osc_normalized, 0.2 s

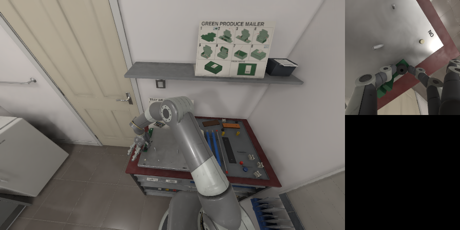R 476 431 65, -3 -1 -100, -73 68 1, 27, tips 0 -27 176, 30 119 162, 0 23 178, -30 122 159. Base. Camera 22 165 892, 72 7 -69, 10 -99 0

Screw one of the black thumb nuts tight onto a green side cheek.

[0.000, 0.000, 0.000, -0.002, -0.001, -0.253, 0.89, 0.000, 0.056, -0.018, 0.000, -0.041, 0.039, 0.000, -0.085, -0.030, 0.000, -0.058, 0.047, 0.000, 0.000, 0.000]
